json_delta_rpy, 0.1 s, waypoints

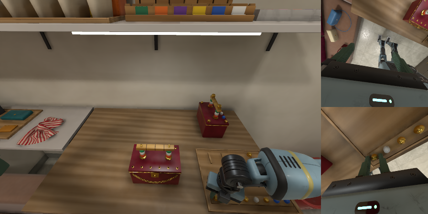R 310 -255 820, -1 0 -100, -51 -86 0, 25. L 289 301 1205, 0 0 -100, 0 -100 0, 110. Base. Head -7 37. Camera 153 -11 1409, 79 -10 -61, -12 -99 0

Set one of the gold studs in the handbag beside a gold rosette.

{"right": {"position": {"x": -0.4, "y": 0.0, "z": -5.8}, "rotation": {"roll": 0.0, "pitch": -0.1, "yaw": -0.8}}, "left": {"position": {"x": -0.1, "y": 0.1, "z": 0.0}, "rotation": {"roll": 0.0, "pitch": 0.0, "yaw": 0.1}}, "head": {"pan": -1.0, "tilt": 0.3}}
